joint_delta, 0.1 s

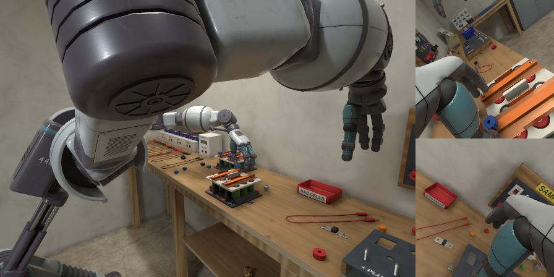R joints 58 118 -21 103 115 -54 2, 583 -637 312, 0 0 -100, 100 0 0, 119, tips 21 -14 152, 30 130 154, 6 130 155. L joints 124 28 -88 93 120 -54 -42, 697 -133 123, -3 -17 -99, 15 97 -17, 78, tips 20 -7 152, 34 -105 155, 9 -104 155. Torso joints 347. Base. Camera -54 -834 464, 60 77 -20, 78 -62 -3

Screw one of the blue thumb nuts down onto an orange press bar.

R499500500500499501500500m500500500 L515502481513483534547519t501510501i500489500m500489500 B500500500
